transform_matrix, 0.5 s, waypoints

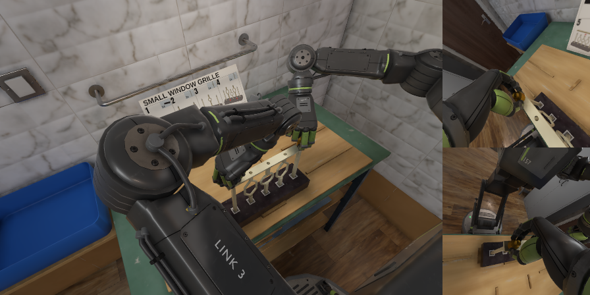R 428 -121 236, -1 0 -100, -85 52 1, 17, tips 16 31 123, 24 63 124, 6 64 125, -10 40 63, -21 39 57. L 427 117 238, 0 0 -100, -27 -96 0, 17, tips 15 -32 124, 24 -64 125, 6 -64 124, -10 -40 62, -21 -39 56. Base. Camera 132 265 731, 61 -27 -74, -49 -87 -10
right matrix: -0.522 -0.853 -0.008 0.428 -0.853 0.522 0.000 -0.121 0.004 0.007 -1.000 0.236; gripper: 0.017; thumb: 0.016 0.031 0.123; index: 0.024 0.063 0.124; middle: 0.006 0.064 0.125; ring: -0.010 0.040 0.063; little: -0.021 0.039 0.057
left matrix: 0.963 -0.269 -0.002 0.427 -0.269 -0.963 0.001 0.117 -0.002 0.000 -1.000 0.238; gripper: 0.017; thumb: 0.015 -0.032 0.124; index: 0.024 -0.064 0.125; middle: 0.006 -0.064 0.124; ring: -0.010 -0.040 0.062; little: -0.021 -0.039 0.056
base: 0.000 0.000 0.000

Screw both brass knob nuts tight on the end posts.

right matrix: -0.996 -0.094 -0.006 0.427 -0.094 0.996 0.005 -0.122 0.006 0.005 -1.000 0.237; gripper: 0.002; thumb: 0.017 0.052 0.116; index: 0.022 0.053 0.122; middle: 0.006 0.052 0.120; ring: -0.010 0.040 0.058; little: -0.021 0.039 0.053
left matrix: 0.363 -0.932 -0.010 0.427 -0.932 -0.363 0.001 0.117 -0.005 0.009 -1.000 0.238; gripper: 0.001; thumb: 0.018 -0.057 0.114; index: 0.021 -0.049 0.120; middle: 0.005 -0.051 0.119; ring: -0.010 -0.041 0.057; little: -0.021 -0.041 0.053
